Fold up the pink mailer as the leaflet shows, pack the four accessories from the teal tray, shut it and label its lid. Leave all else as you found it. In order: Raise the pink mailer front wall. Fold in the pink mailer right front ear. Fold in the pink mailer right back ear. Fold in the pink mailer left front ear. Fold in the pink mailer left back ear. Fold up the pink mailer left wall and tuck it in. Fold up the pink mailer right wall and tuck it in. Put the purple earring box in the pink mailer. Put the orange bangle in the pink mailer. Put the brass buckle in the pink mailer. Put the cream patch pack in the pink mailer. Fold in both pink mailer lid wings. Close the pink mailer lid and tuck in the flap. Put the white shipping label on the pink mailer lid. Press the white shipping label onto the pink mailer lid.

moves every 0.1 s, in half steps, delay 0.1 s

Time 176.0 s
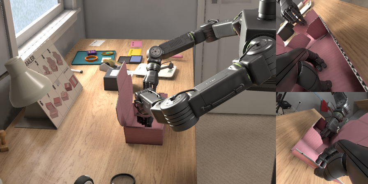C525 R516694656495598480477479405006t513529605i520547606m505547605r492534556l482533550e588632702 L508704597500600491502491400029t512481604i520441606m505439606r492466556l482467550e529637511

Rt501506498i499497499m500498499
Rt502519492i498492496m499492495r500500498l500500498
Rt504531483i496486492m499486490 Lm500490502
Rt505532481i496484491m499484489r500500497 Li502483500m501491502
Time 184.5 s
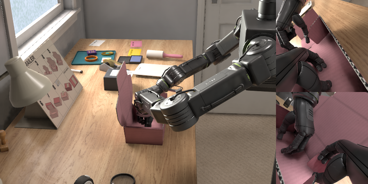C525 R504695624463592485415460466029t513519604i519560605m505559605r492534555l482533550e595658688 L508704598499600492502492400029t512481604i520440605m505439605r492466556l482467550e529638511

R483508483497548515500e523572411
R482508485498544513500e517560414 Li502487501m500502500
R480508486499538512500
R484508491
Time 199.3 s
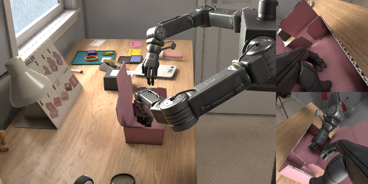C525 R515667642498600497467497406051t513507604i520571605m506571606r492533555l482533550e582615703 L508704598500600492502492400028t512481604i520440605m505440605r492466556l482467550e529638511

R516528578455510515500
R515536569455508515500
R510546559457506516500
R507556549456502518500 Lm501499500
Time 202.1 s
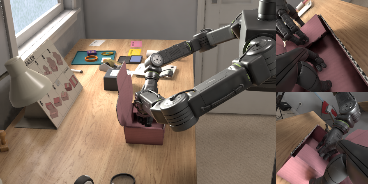C525 R513691624496599484480484403054t513505604i519571605m505571605r492533555l482533550e579641693 L508704598500600492502492400029t512481604i520440605m505440605r492466556l482467550e529638511

R497520493532500493500m500499500
R498512496517500497500t500504501i501499500 Li502489502
Rt500505501 Lm500500501
hold
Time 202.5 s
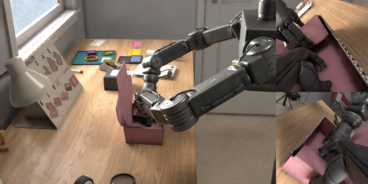C525 R513694623500600501480501402054t512505604i520571605m505571605r492533555l482533550e573638690 L508704598500600492502492400029t512481604i520440605m505440605r492466556l482467550e529638511

R500502500t500504500i500499500m500499500
Rt500509499i499495500m500495499r500501499l500500499
Rt501521497i499490499m500490498r500500498l501500498
Rt502533493i499484498m500484496r500500497
R500502500t503537491i499485498m500486497l501500498
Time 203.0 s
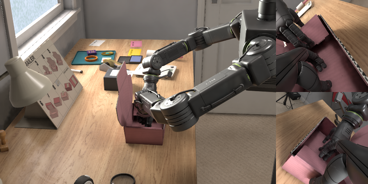C525 R513694623500600502480501402047t513507604i520566605m505567604r492534554l482533549e573638690 L508704598500600492502492400028t512481604i520441605m505440605r492466556l482467550e529638511

R502502501t504540487i499486497m499486497r500500498l501500498
R502502501497498500500t504540486i499489497m499490498r500500498l501500498 Li503487502m500498501
R502502501t504538485i499491498m500492499r500500498l500500498 Li503486502
R502502501494498501500t503535485i499492498m500492499r500500498l500500498 Li503484502m500496501
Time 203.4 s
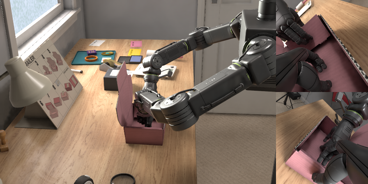C525 R513695625500600502480502402023t513517604i519552603m505553602r492533552l483533547e574638691 L508704598500600491502491400026t512481604i520443605m505442605r492466556l482467550e529638511

R502500504490498500500t503533486m500491498r500500498 Li503483501
R501500508483500503500i499491497m500491497r500501498l500501498 Li503482501m500496501
R502500511478500504500m500490495
R502502514472500505500t503529487i499489496 Li503482502m500496502
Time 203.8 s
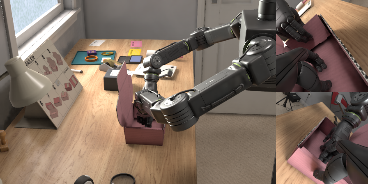C525 R514695627499600497481496402016t513524603i518551604m505553604r492534549l482533544e576639692 L508704598500600491502491400027t512481604i520442605m505441605r492466556l482467550e529638511

R504502515467500506500t503527488m499488494r500501499l500501499
R503502517471500506500t503525489i499487495
R502500511480500503500t503528487i498481493m499482492 Li503482501
R500500507
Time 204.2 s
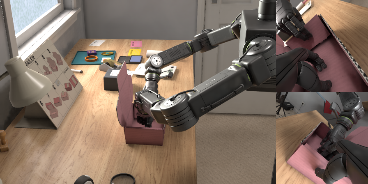C525 R514695628496598480481480404012t512529602i519554605m504554604r492535548l482534543e581642693 L508704597500600492502492400028t512481604i520441605m505439605r492466556l482467550e529638511

Rt503525489i499478492m501480491r499501499l500501500
Lm500498501
hold
Lm500499501
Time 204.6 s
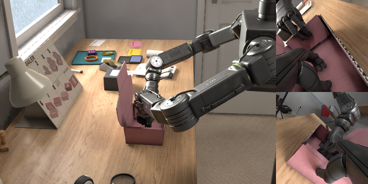C525 R514695628496597476482476405011t511529603i521552605m499553605r491536547l482535543e582643693 L508704597500600492502492400029t512481604i520440605m505439605r492466556l482467550e529638511

R500504507t503524489i496484493m505484492
R500510507497502500500t502521491i496486494m505486493
R501516508494502501500t501518493i496487495
R503522507497500500500t500515495i496485494m500487494 Li503482501m500499501
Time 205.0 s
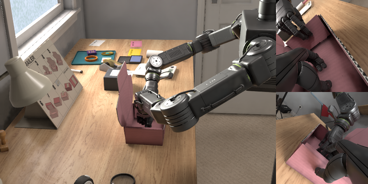C525 R514695628495597476481475405011t513530603i521552606m505553605r491536547l482535543e582643693 L508704597500600492501492400029t512481604i520441605m505439605r492466556l482467550e529638511

R502526504503500500500t500513495i497485494m499487494
R502530501518500495500t502515494i498489496m499489495 Lm500500501
R501530498530500492500t502514494m499490495e472480495
R500528500t502513495m500491496 Li503482501
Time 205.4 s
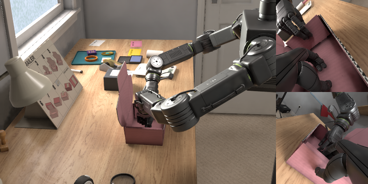C525 R514695629494597475481474405010t513530602i520552605m505553605r491536546l481535543e582644693 L508704597499600492502492400029t512481604i520440605m505439605r492466556l482467550e529638511

R500524500512500494500i499491497
R502518504490500498500
R501512508473500500500t501512496
R503514510472500502500 Li503481501m500501501
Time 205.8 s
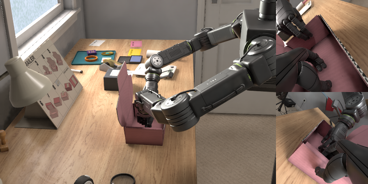C525 R514695629495599485481485403008t513531602i520550605m505551604r491536546l481535543e580641693 L508704597499600492502492400029t512481604i520441605m505439605r492466556l482467550e529638511

R501520508480500501500
R499524504500500497500
R500526500516500494500
R500530497531502490500
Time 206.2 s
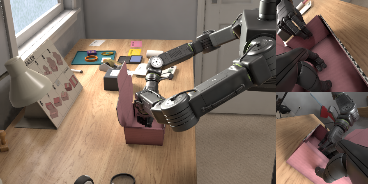C525 R514695629493596474483473405008t513531602i520551605m506551604r491537547l481535543e583643693 L508704597499600492502492400029t512481604i520440605m505439605r492466556l482467550e529638511

R499532494538502488500 Li503481500
R499532494530502489500
Rt501511496i499495498m499496498
Lm501502501
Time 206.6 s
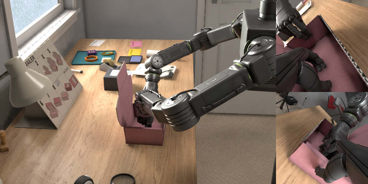C525 R514696629496600492481492402005t513530602i519548604m505548603r491536545l481535543e578640693 L508704597499600491502491400029t512481604i520441605m505439605r492466556l482467550e529638511

hold
Li504480501
hold
R496502502500500500500
Lm500501501
Li503479501
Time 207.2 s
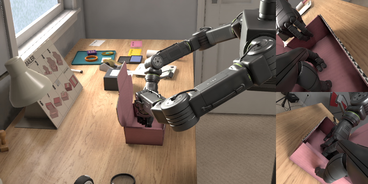C525 R514696628496600495481494402005t513530602i519547604m505548603r491536545l481535543e578639693 L508704597499600491502491400028t512481604i520441605m506440605r492466556l482467550e529638511

Rt501513496i499494498m500494498 Lm500500501
R500500500500500500500
Ri499493498
hold
R498502499
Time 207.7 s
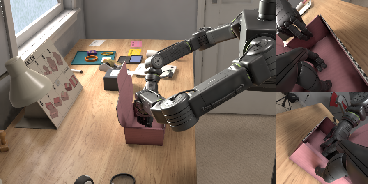C525 R514696629496600495481494402005t513531603i520548604m505549604r491536546l481535543e578639693 L508704597500600491501491400028t512481604i520441605m506440605r492466556l482467550e529638511

hold
R500500500 Li503478500
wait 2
Lm499499501
Rt501508497i499496498m500496498 L503514495i503478501
Rt500501500i500499500m500499500 L503490492
Rt500499500i500501500m500501500 L504458491496498499500
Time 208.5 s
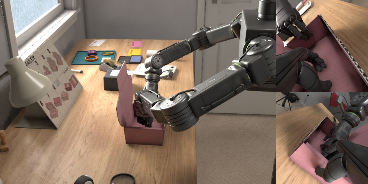C525 R514696629496600495481494402005t513530603i520548605m505548604r491536546l481535543e578639693 L508704597500600491501491400029t512481604i520440605m505440605r492466556l482467550e529638511

Rt500499500i500502500m500502500 L505416489496496499500
R503496500502502497500t500498500i500502500m500502500 L505384486497494500500i499509500
R504484498507504493500t500498500i500503500m500503500 L510382482i497518499m501501499
R504464498513508492500t500492500i500508500m500508500r500499502l500499502 L512400484500492500500i497517499
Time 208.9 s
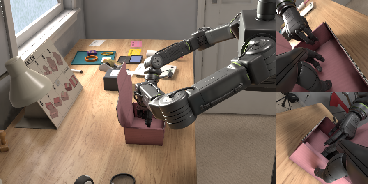C525 R513696629496600495481494402010t513528603i520550605m505551604r491536546l481535543e578639693 L508693596500599489503489401038t512481604i523422606m505439606r492466556l482467550e528633507

R504434498517510493500t500486501i500514500m500513500r500499503 L514430488498480499500i499509499e497464480
R504418501519514494500t500481502i500518501m500517501r500498506l501498504 L513456492500468497500e499474484
R508426503516518494500t500480501i500519501m500518501r500500504l501500503 L513472492497460498500e500484490
R511444505513526495500t500482500i500517500m500518500r500500502 L515478493497454498500
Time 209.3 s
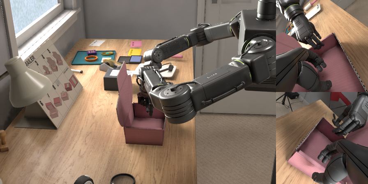C525 R514687629501600503476504403037t513515604i520564605m505564605r491534550l481534545e576634695 L510680593501599489513489401029t512481604i520439605m506440605r492466556l482467550e527626503

R516462509509536494500r500500502l500500501 L515480493497452498500
R518472510506544495500m500506500l500500501 L516480494498450499500
R518478513503548495500i500502500l500500501 L516482494498450499500
R520480514502548497500r500500502l500500501 L517482493497450498500
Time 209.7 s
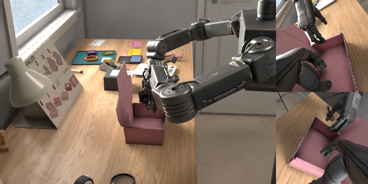C525 R516679630505599509459511410071t513498604i520581605m505581605r491534553l482534548e577629697 L512676592506599488539487409029t512481604i520440605m506440605r492466556l482467550e528625502

R521480515502548497500 L517482493497450498500
R522480513505548496500 L517482493497448498500e490484510
R522482513505550496500 L517482493498448499500e485464514
R522482513505550496500 L517482493498450499500e481448516
